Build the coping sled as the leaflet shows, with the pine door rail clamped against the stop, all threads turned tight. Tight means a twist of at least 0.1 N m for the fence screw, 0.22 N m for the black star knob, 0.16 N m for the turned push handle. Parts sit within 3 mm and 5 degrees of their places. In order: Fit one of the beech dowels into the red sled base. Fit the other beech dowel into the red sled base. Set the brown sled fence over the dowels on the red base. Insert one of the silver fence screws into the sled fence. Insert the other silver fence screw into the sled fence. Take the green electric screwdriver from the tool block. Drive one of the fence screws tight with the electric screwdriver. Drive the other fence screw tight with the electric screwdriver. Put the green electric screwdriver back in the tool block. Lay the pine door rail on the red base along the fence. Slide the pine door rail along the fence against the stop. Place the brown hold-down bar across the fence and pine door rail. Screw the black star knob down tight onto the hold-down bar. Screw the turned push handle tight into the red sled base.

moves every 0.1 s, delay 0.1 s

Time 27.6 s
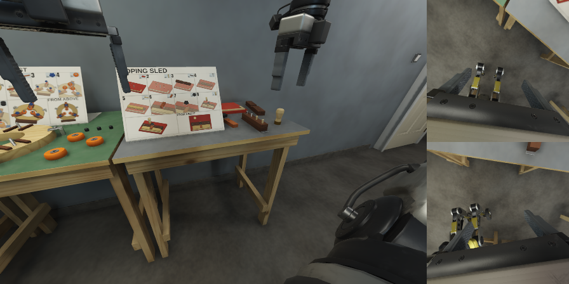C528 R546515345500600500580500560110e584483288 L446513311500600500580500560110e439481242 E463529

hold
R500499500 L500499500
R500495500e500495500 L500495500e500495500
R500489500e500488500 L500489500e500488500
R500483500e500483500 L500483500e500482500
R500479500e500480500 L500479500e500480500
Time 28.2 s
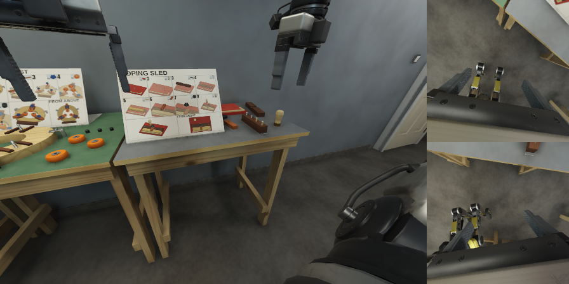C528 R546515345500600500580500560110e584484288 L446513311500600500580500560110e439482242 E463529

R500475500e499478500 L500475500e501480502
R500474500e498477500 L500475500e502480502
R500477500e499478500 L500478500e501480501
R500480500e500479500 L500479500e500479500
R500480500e501479500 L500479500e500479500
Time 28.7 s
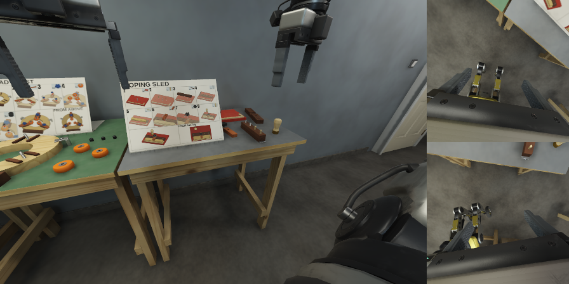C528 R546513345500600500580500560110e583484288 L446512311500600500580500560110e439483243 E463529

R500479500e500479500 L500479500e500479500
R500478500e500479500 L500479500e500480500
R500480500e500480500 L500480500e500480500
R500481500e501480500 L500481500e500480500
R500481500e501480500 L500480500e500480500
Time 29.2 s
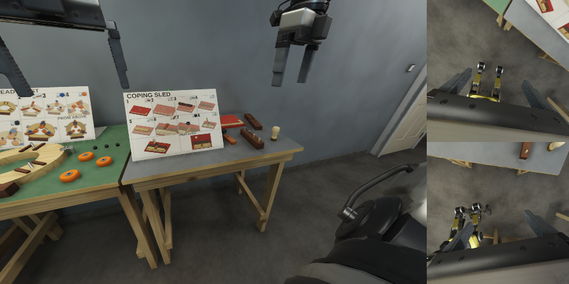C528 R546513345500600500580500560110e583484288 L446512311500600500580500560110e439483243 E463529

R500479500e500480500 L500479500e500480500
R500480500e500480500 L500480500e500480500
R500481500e500480500 L500481500e500480500
R500481500e501480500 L500481500e500480500
R500480500e500480500 L500480500e500480500
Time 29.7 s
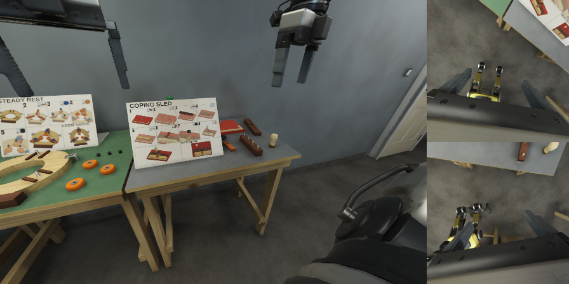C528 R546513345500600500580500560110e583484288 L446512311500600500580500560110e439483243 E463529

R500480500e500480500 L500480500e499480500
R500480500e500480500 L500480500e500480500
R500480500e500480500 L500480500e500480500
R500483500e501481500 L500482500e499479499
R500487500e503482500 L500487500e497479498
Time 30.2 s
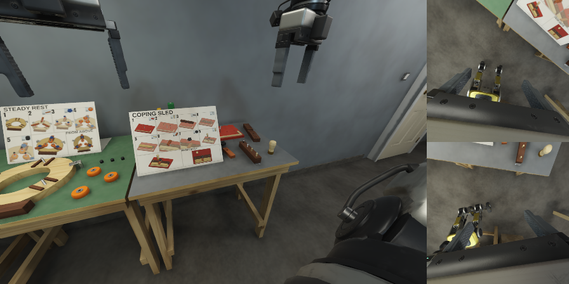C528 R546513345500600500580500560110e583484288 L446512310500600500580500560110e439483243 E463529

R500493500e502489500 L500493500e498486498
hold
hold
hold
hold
hold
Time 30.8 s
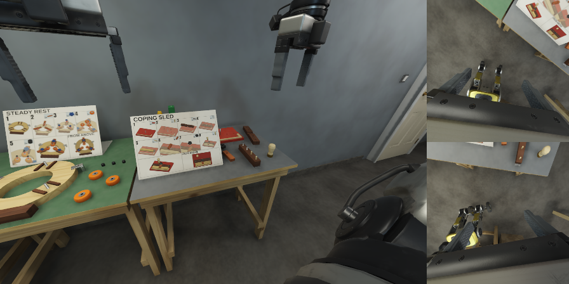C528 R546515345500600500580500560110e584483288 L446513311500600500580500560110e439481242 E463529

B500500496
B500500489
B500500480
R501500500 L501500501 B500500471
B500500462
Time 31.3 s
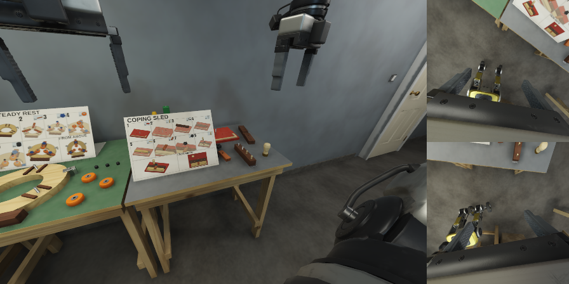C528 R546515345500600500580500560110e583483289 L446513311500600500580500560110e438481242 E463529

R501500500 B500500454
B500500448
B500500441
R501500500 L501500500 B500500435
B500500429
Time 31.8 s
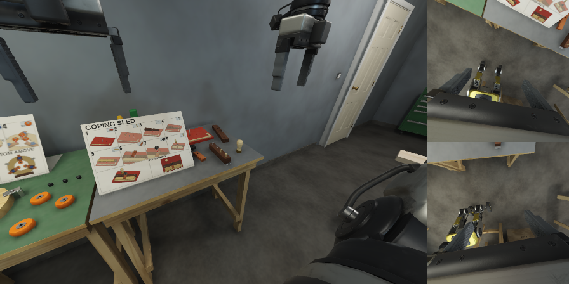C528 R546515345500600500580500560110e582483290 L446514311500600500580500560110e438482241 E463529

B500500425
B500500422
R500499499 L500499500 B500500420
B500500418
B500500417
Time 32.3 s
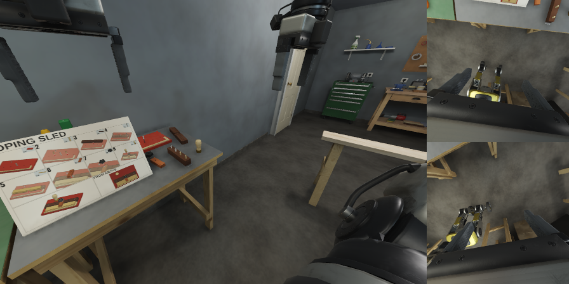C528 R546515344500600500580500560110e582484290 L446513311500600500580500560110e438482241 E463529

B500500417
B500500418
R500500500 B500500421
B500500424
B500500428
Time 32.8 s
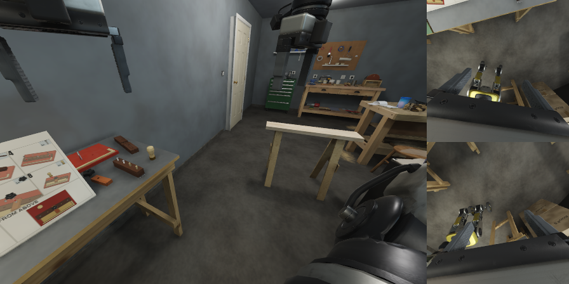C528 R546515344499600500580500560110e582484290 L446513311500600500580500560110e438482241 E463529

B500500433
B500500439
B500500446
B500500453
R499500500 B500500460
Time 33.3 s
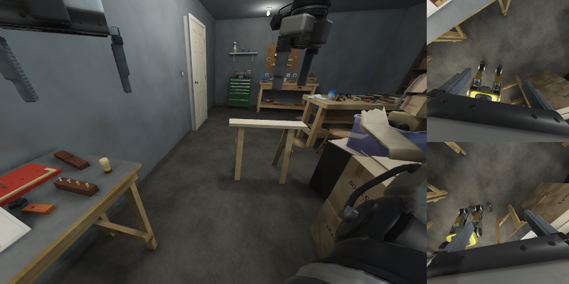C528 R546515344499600500580500560110e583484289 L446513311500600500580500560110e438482242 E463529

L499500499 B500500468
B500500476
R499500500 B500500485
R498500500 L499500500
B504500501
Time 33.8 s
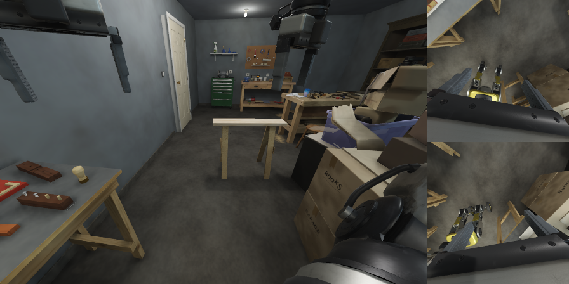C528 R546515345500600500580500560110e584484288 L446513311500600500580500560110e439481242 E463529

B512500505
B521500507
B530500510
R500500502 B538500513
B545501515
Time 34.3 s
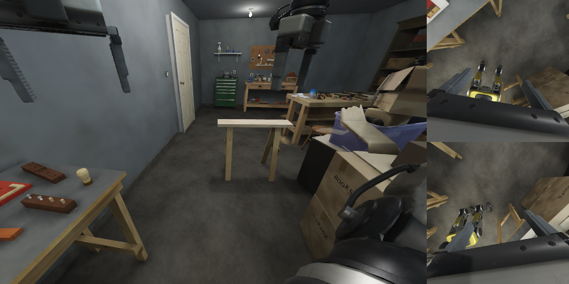C528 R546515345500600500580500560110e585483286 L446513311500600500580500560110e440481241 E463529

B551501517
B556501519
B561501521
R499500501 B566502523
L499501500 B569502524
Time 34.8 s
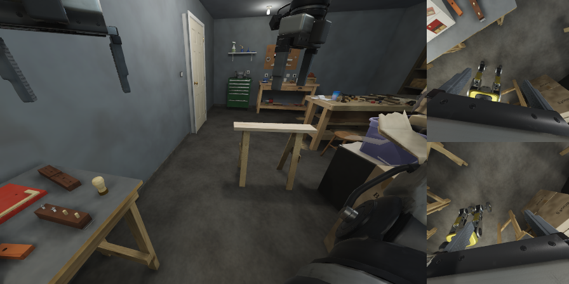C528 R546515345500600500580500560110e586483284 L446513311500600500580500560110e441481240 E463529

R498500500 B570501524
B571501524
B570502524
B569502524
B567501523
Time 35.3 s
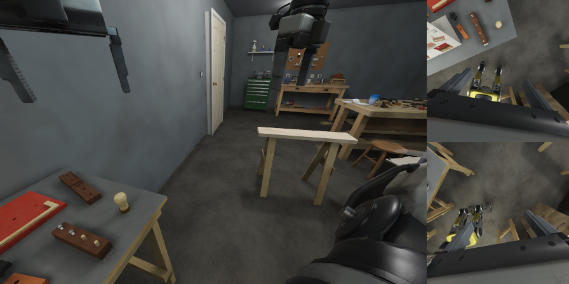C528 R546515345500600500580500560110e586483284 L446514311500600500580500560110e441481240 E463529

B563501522
B558501520
B553501518
B547501516
R501500500 B540501514
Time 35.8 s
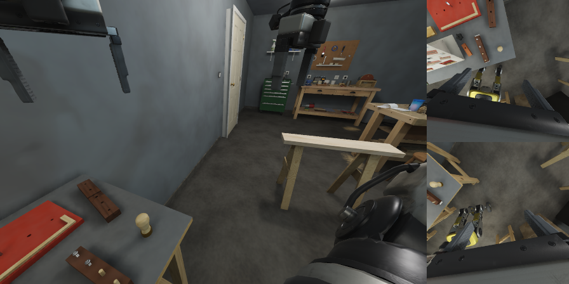C528 R546515345500600500580500560110e586483285 L446514311500600500580500560110e440481241 E463529

B533500511
B525500508
B516500506
L501499499
hold
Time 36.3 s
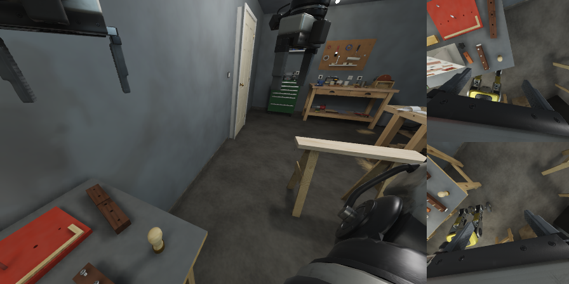C528 R546515345500600500580500560110e584483287 L446514311500600500580500560110e439481242 E463529

hold
hold
hold
hold
hold
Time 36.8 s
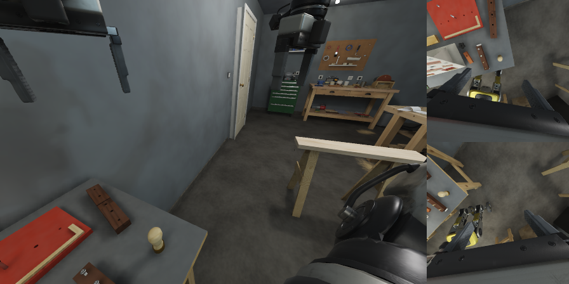C528 R546515345500600500580500560110e584483288 L446513311500600500580500560110e439481242 E463529

E501500
E514500
E541500
E574500
E600500
E608500
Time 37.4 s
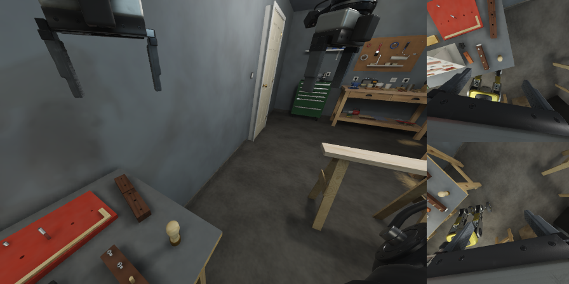C528 R567515333500600500590500543110e594483270 L462513319500600500590500543110e442481253 E474529

E595500
E564500
hold
hold
hold
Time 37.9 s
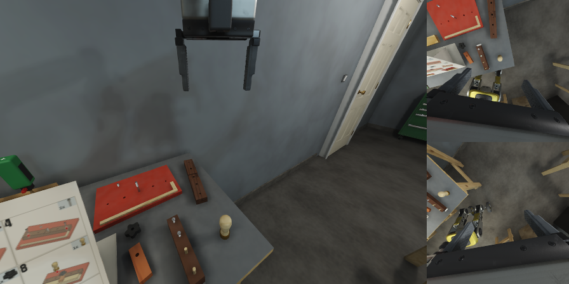C528 R603515298500600500600500505110e603483230 L500513325500600500600500505110e457481273 E497529

hold
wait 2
L497509492500500500491e485495497
L494519483500500500473e471489493
L490527475e464485486
L488534469500500500483e463486485
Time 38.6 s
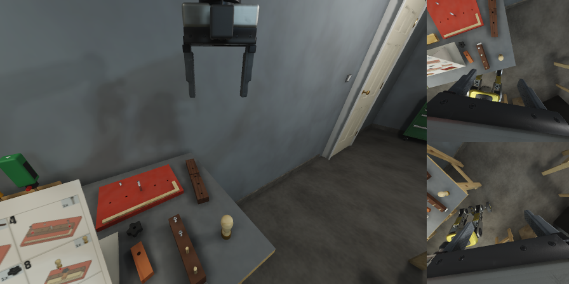C528 R603515297500600500600500504110e603483229 L500517322500600500600500504083e451479271 E497529

L487538465e463491487
L487539465500500500485e464498494
L487540467
L488541469499500500487
L490543471
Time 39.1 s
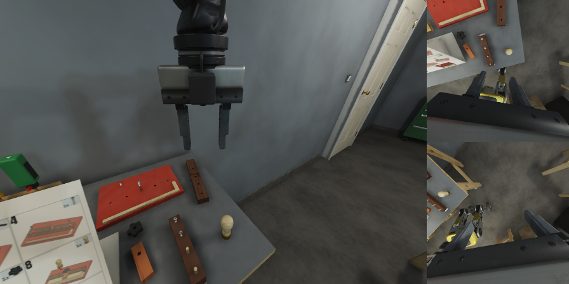C528 R603515297500600500600500504110e603483229 L493538305500600501600500505051e432475266 E497529

L491545474499500500492e492500497
L491548479e498501500
L493549482500500500495e503503505
L495550486e509505511
L496551490e516506515
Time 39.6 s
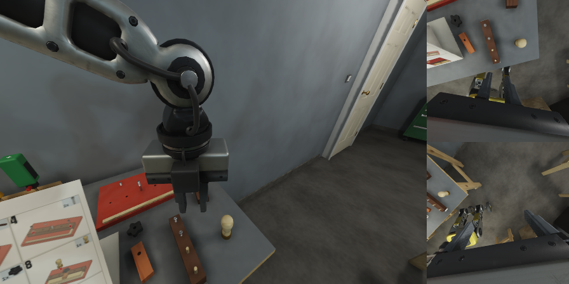C528 R603515297500600500600500504110e603483229 L489562292500600500600500505025e429476266 E497529

L497552494e522509518
L499553496e527512520
L500552498e532515520
L500550500e534517519
L500542501e531516516
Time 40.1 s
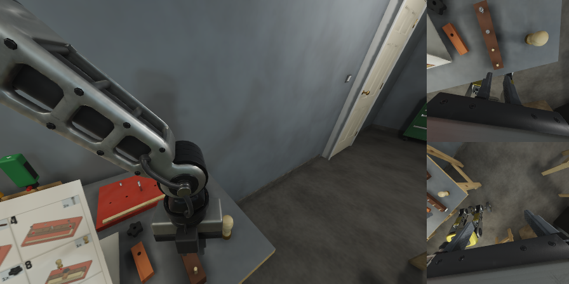C528 R603515297500600500600500504110e603483229 L487591288500600500600500505025e442482276 E497529

L500531500e525513511
L499517500
hold
L500500500
hold
